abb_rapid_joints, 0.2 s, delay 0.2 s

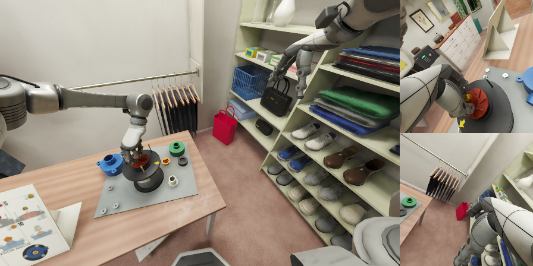R joints 64 84 -17 112 -94 100 -138, 500 -324 527, 0 0 -100, 100 0 0, 104, tips 9 -10 133, 25 112 135, 7 113 135, -11 113 131. L joints 93 48 -107 80 -60 97 19, 543 217 221, 0 1 -100, 92 -39 -1, 31, tips 15 -27 135, 25 -75 136, 6 -74 136, -11 -43 71. Torso joints 764. Base. Camera 139 -12 698, 73 -10 -68, -13 -99 0
T_ROB_R: MoveAbsJ [63.9,84.3,-17.0,112.5,-93.5,100.0,-138.0], vmax, fine, tool0;
T_ROB_R: g_MoveTo 103.7;
T_ROB_R: Set_thumb [8.8,-10.0,133.1];
T_ROB_R: Set_index [24.9,112.2,134.9];
T_ROB_R: Set_middle [6.5,112.7,135.3];
T_ROB_R: Set_ring [-11.4,113.1,131.3];
T_ROB_L: MoveAbsJ [92.5,48.1,-107.1,80.4,-60.1,97.5,18.7], vmax, fine, tool0;
T_ROB_L: g_MoveTo 31.4;
T_ROB_L: Set_thumb [14.6,-26.9,134.5];
T_ROB_L: Set_index [25.4,-74.8,135.9];
T_ROB_L: Set_middle [6.5,-74.1,135.5];
T_ROB_L: Set_ring [-10.7,-43.3,71.2];
Set_torso [763.6];
Set_base [0.0,0.0,0.0];

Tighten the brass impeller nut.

T_ROB_L: MoveAbsJ [86.6,57.6,-104.1,81.6,-43.7,82.7,52.3], vmax, fine, tool0;
T_ROB_L: Set_thumb [14.7,-26.9,134.6];
T_ROB_L: Set_index [25.5,-74.8,136.0];
T_ROB_L: Set_middle [6.5,-74.0,135.5];
T_ROB_L: Set_ring [-10.6,-43.3,71.4];
Set_base [0.1,-0.1,0.0];
